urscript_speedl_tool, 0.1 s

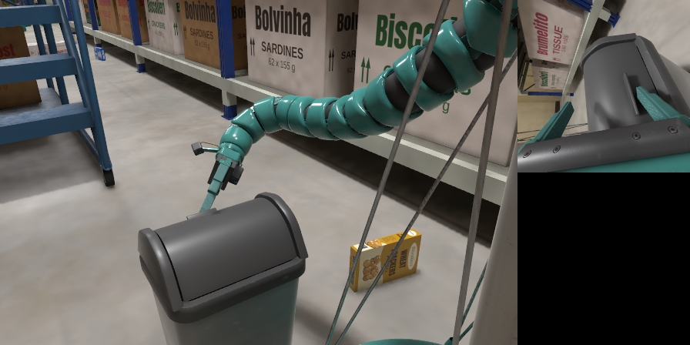R -131 461 853, -33 44 -84, -31 78 54, 110. Camera 955, -1 42 91, 100 4 0

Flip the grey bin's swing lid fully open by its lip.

speedl(in_tool([0.003, -0.025, -0.005, 0.00, 0.00, 0.00]), a=5)
rq_move(0)
